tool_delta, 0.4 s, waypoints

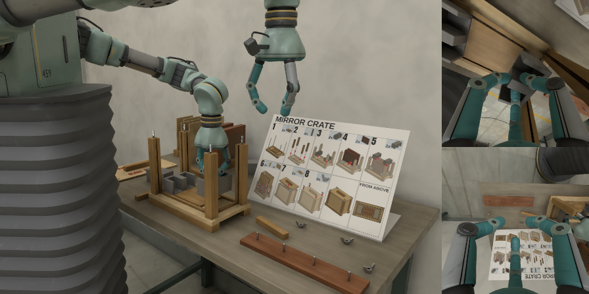R 113 100 674, 0 100 0, -30 0 95, 41, tips 0 -28 146, 25 14 146, -25 14 147. L -29 339 929, -1 100 0, 96 1 28, 19, tips 0 17 146, 15 -9 145, -16 -9 145. Base. Camera 1261, 0 26 97, 100 1 0

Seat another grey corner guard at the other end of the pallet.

R500499500t500500500i500500500m500500500 L494504526499500500485t500490495i487507493m514509492 B500500500
